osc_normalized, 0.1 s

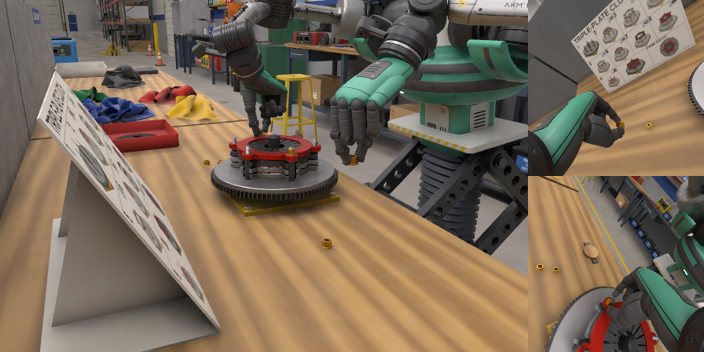R 445 -82 120, -1 1 -100, -82 -58 0, 9, tips 15 30 124, 15 64 125, 7 43 74, -10 40 66, -21 39 59. L 447 288 159, 0 -2 -100, -98 -17 0, 1, tips 15 -36 124, 16 -59 125, 7 -45 63, -10 -43 56, -22 -42 51. Base. Camera 796 820 342, -35 -88 -32, -93 37 -1

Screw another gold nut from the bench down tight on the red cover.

[0.002, -0.002, -0.001, 0.004, -0.005, -0.013, 0.96, 0.000, 0.000, 0.000, 0.000, 0.000, 0.000, 0.000, 0.000, 0.000, 0.000, 0.000, 0.000, 0.000, 0.000, 0.000, 0.000, 0.000, 0.000, 0.000, 0.000, 0.000, 1.00, 0.000, 0.000, 0.000, 0.000, 0.000, 0.000, 0.000, 0.000, 0.000, 0.000, 0.000, 0.000, 0.000, 0.000, 0.000, 0.000, 0.000, 0.000]
